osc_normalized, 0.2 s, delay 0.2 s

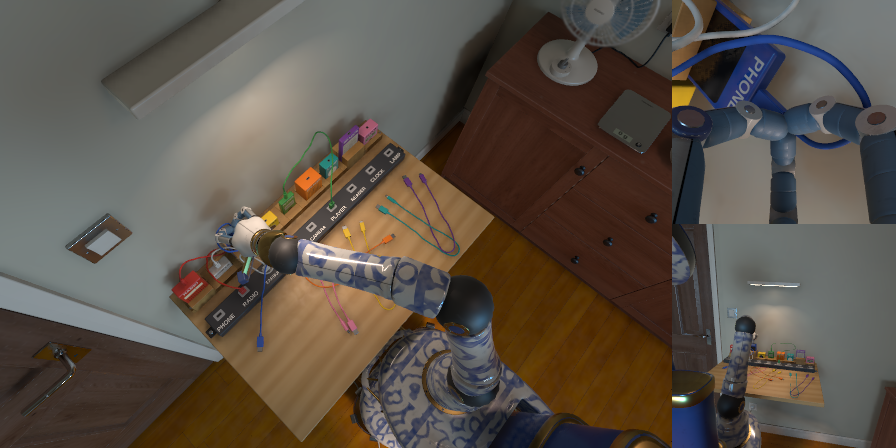R 694 132 172, 78 7 -63, 63 4 78, 0, tips 0 -6 132, 8 4 135, -8 4 135. Base. Camera 271 229 1052, 26 -29 -92, -73 -68 0

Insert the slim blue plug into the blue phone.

[-0.087, 0.019, 0.021, 0.014, 0.013, 0.000, 0.38, 0.000, -0.015, 0.004, 0.042, 0.023, 0.001, -0.029, 0.021, 0.001, 0.000, 0.000, 0.000]
